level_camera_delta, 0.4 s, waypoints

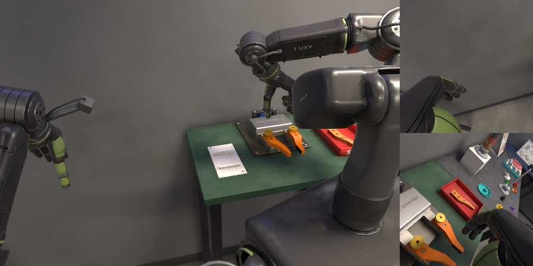R 209 364 697, -1 100 0, 94 1 33, 60, tips 15 9 124, 24 85 125, 6 84 126, -10 40 66, -22 39 60. L -331 363 477, 0 100 0, 46 0 -89, 96, tips 15 12 123, 21 -106 124, 4 -106 125, -13 -107 122, -28 -104 102. Base. Camera 545, -3 52 85, 100 6 0

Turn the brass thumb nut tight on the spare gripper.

R501495495500493500501t500500500i500500500m500499500r500500499l500500500 L500500500500500500500 B500500500
